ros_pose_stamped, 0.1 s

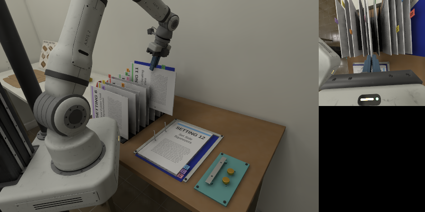R 351 426 294, -38 11 -92, 72 66 -22, 3. Base. Camera 280 -510 609, 8 87 -49, 99 -14 -8
pose: {position: {x: 0.3510, y: 0.4256, z: 0.2943}, orientation: {x: -0.411, y: -0.888, z: 0.029, w: 0.202}}
gripper: {position: 0.0034}
base: {forward: 0.0000, left: 0.0000, turn_left: 0.000}

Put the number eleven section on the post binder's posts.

pose: {position: {x: 0.3916, y: 0.3841, z: 0.3013}, orientation: {x: -0.411, y: -0.889, z: 0.031, w: 0.201}}
gripper: {position: 0.0005}
base: {forward: 0.0003, left: 0.0000, turn_left: 0.000}
